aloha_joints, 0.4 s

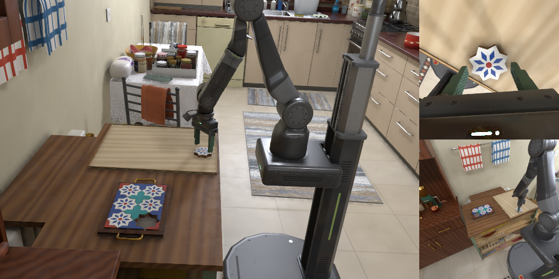R joints -3 37 117 0 27 -37, 397 -48 48, 0 0 -100, 64 -77 0, 75. Torso joints 481. Base. Camera 425 1395 787, -3 -90 -44, -100 1 5
[-0.051, 0.639, 2.038, 0.005, 0.463, -0.646, 0.68, 0.481, 0.000, 0.000, 0.000]

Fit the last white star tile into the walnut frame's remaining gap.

[-0.057, 0.643, 2.038, -0.001, 0.460, -0.634, 0.68, 0.481, 0.000, 0.000, 0.000]
